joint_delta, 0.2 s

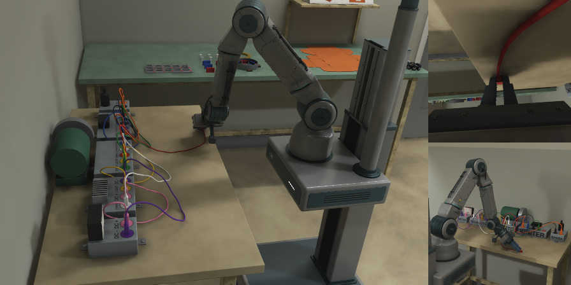R joints 10 35 -14 137 -110 39 -6, 382 -299 815, 6 -76 -64, 100 7 1, 11. Torso joints 457. Base. Camera 715 1209 1580, -22 -85 -48, -97 22 5

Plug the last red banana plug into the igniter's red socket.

R502451500502563460466489 B500500500
